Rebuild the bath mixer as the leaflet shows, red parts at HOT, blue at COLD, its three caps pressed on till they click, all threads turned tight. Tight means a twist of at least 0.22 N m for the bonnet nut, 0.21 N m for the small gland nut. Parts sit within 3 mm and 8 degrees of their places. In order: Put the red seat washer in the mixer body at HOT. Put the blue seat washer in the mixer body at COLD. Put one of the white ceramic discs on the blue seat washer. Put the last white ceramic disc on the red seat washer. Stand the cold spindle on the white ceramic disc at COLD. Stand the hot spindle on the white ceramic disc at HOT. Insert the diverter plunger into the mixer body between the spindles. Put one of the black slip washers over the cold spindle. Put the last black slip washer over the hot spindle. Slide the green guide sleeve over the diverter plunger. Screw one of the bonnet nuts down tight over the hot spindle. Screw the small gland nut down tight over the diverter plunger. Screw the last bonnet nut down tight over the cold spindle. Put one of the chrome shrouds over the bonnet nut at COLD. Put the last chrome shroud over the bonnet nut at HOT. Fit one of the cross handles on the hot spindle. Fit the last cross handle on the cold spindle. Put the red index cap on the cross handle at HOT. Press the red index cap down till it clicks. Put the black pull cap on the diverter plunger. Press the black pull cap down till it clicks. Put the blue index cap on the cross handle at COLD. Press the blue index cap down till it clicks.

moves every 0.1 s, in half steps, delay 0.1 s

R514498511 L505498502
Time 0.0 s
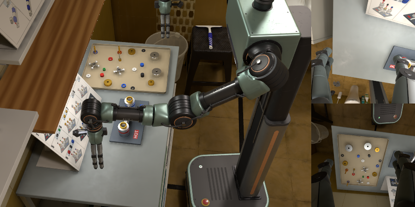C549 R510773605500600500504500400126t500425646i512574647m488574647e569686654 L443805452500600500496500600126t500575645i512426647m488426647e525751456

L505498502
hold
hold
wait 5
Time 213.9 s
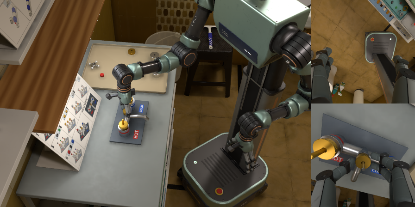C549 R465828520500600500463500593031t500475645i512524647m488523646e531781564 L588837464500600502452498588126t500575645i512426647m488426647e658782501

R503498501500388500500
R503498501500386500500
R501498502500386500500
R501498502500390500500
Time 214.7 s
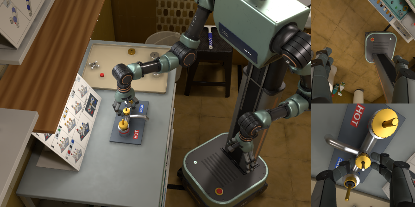C549 R465828520500600500412500453032t500475645i512524647m488524646e530781564 L588837464500600502452498588126t500575645i512426647m488426647e658782501

R502498499500388500500
R503498501500386500500
R501498502500386500500
R501498502500388500500
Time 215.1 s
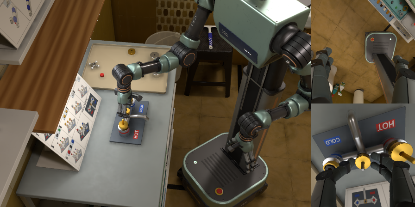C549 R465828520500600500476500403032t500475645i512524647m488524646e530781564 L588837464500600502452498588126t500575645i512426647m488426647e658782501

R501498502500388500500
R503498501500388500500
R503498501500388500500
R503498501500386500500
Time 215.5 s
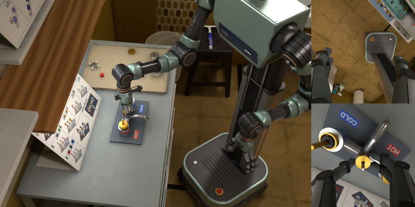C549 R465828520500600500564500424032t500475645i512524647m488524646e530781564 L588837464500600502452498588126t500575645i512426647m488426647e658782501

R501498502500388500500
R501498502500386500500
R501498502501396502500
R503500501501432502500
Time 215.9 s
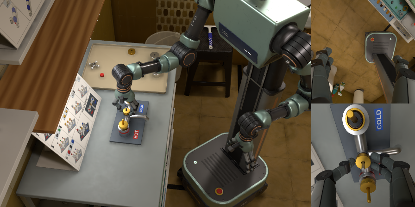C549 R465828520500600500599500486032t500475645i512524647m488524646e530781564 L588837464500600502452498588126t500575645i512426647m488426647e658782501

R503500501500476500500
hold
hold
R501498502500502500500t500505500i500495500m500495500
